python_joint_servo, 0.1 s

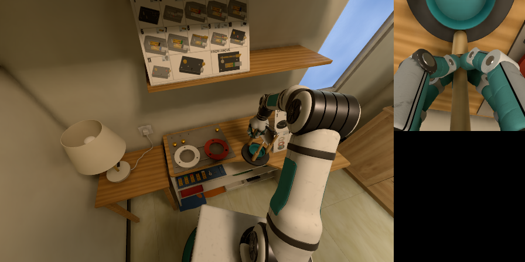R joints 3 35 92 0 52 -80, 642 -31 135, 1 0 -100, 22 97 0, 7, tips 0 -11 146, 12 -4 146, 7 10 146, -6 9 146, -10 -3 146. Torso joints 674. Camera 19 201 817, 64 13 -75, 20 -98 0
arm.servo_j([0.053, 0.619, 1.614, -0.002, 0.901, -1.398])
arm.gripper.move(0.007)
arm.move_thumb(0.000, -0.011, 0.146)
arm.move_index(0.012, -0.004, 0.146)
arm.move_middle(0.007, 0.010, 0.146)
arm.move_ring(-0.006, 0.009, 0.146)
arm.move_little(-0.010, -0.003, 0.146)
torso.move(0.674)

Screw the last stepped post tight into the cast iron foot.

arm.servo_j([0.053, 0.620, 1.612, 0.005, 0.904, -0.941])
arm.gripper.move(0.032)
arm.move_thumb(0.000, 0.017, 0.124)
arm.move_index(-0.025, 0.010, 0.111)
arm.move_middle(-0.016, -0.023, 0.111)
arm.move_ring(0.018, -0.022, 0.108)
arm.move_little(0.027, 0.008, 0.112)
